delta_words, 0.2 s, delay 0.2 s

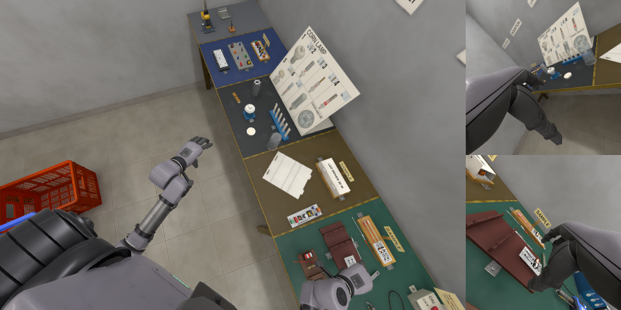R 464 810 -169, 40 91 -11, 85 -33 41, 55, tips 15 0 124, 25 97 126, 5 43 74, -11 40 66, -27 38 59. L -134 724 283, 18 94 29, -49 34 -80, 96, tips 15 12 123, 26 -105 124, 5 -106 125, -16 -106 122, -40 -102 103. Base. Camera 885, 0 93 36, 100 0 0

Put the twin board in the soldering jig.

R right 44 down 9 near 23 tipaway 10 cw 6 tipleft 10 close 20t500512489i499485490m500500500r500500500l500500500 L right 0t500500500i500500500m500500500 B500500500
